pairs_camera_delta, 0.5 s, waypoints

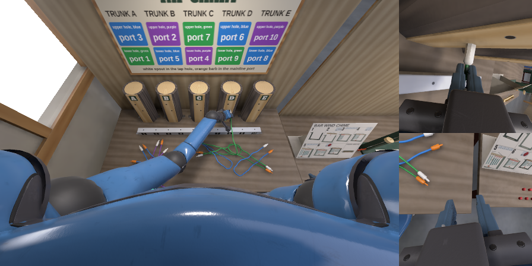R 549 200 623, 22 -4 98, 91 -35 -22, 36. L 207 -113 898, 61 -13 78, 71 -34 -62, 8. Base. Head 0 62. Camera 1738, 0 -47 -88

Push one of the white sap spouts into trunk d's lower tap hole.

R: position x=+0 y=-3 z=+3 rotation rx=-0.2 ry=+0.0 rz=+0.0 | L: position x=+0 y=+2 z=-1 rotation rx=+0.7 ry=-0.3 rz=-0.9 grip=+1 | base forward=+1 left=+0 turn_left=+0.1
